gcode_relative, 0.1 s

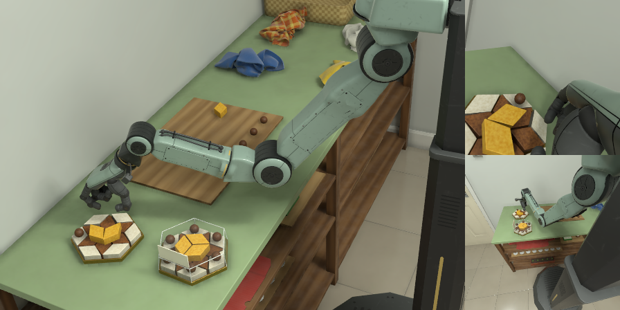R 750 273 852, 0 3 -100, 98 21 0, 25, tips 23 25 129, 22 87 130, 8 52 90, -13 48 80. Base. Camera -228 1336 1996, 39 -72 -58, -90 -42 -8

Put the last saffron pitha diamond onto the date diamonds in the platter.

G91 G1 X-1.4 Y-19.6 Z0.3 A0.6 B0.1 C-4.1 S25.6
